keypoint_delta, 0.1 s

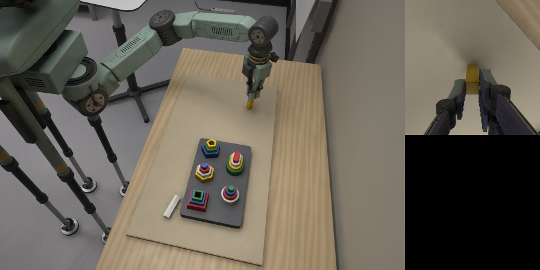R 178 728 761, 0 100 -1, 52 0 -86, 15. Base. Camera 820, 0 79 62, 100 0 0

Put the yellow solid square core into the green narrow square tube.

R501486500503499494497499506
